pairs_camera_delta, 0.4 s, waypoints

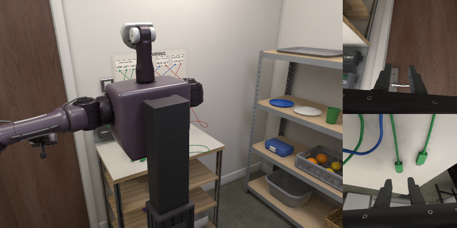R -216 207 1466, -24 96 -14, 88 15 -44, 29. L -623 155 1238, -20 34 92, -96 13 -26, 31. Base. Camera 792, -2 -93 -36

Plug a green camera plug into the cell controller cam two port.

R: position x=-11 y=+59 z=+1 rotation rx=+0.3 ry=+0.0 rz=+0.0 | L: position x=+0 y=+0 z=+0 rotation rx=+0.0 ry=+0.0 rz=+0.1 | base forward=+0 left=+0 turn_left=+0.0
